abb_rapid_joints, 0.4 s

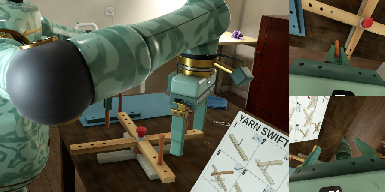R joints 138 74 -113 114 -118 123 -142, 419 -379 317, 0 -1 -100, -66 -75 1, 110. L joints 79 45 -77 136 120 -124 -41, 352 160 167, 1 1 -100, 14 -99 -1, 15. Torso joints 269. Base. Camera 187 -877 585, 26 90 -34, 97 -26 5
T_ROB_R: MoveAbsJ [137.8,74.0,-112.5,113.9,-118.1,122.6,-141.9], vmax, fine, tool0;
T_ROB_R: g_MoveTo 110.0;
T_ROB_L: MoveAbsJ [79.3,44.9,-77.2,135.9,120.2,-123.7,-40.5], vmax, fine, tool0;
T_ROB_L: g_MoveTo 15.4;
Set_torso [269.3];
Set_base [0.0,0.0,0.0];

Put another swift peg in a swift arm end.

T_ROB_R: MoveAbsJ [137.8,74.0,-112.5,113.9,-118.0,122.6,-141.8], vmax, fine, tool0;
T_ROB_L: MoveAbsJ [85.6,26.9,-86.1,138.1,120.4,-121.7,-20.0], vmax, fine, tool0;
T_ROB_L: g_MoveTo 8.3;
Set_base [0.0,-0.1,0.0];
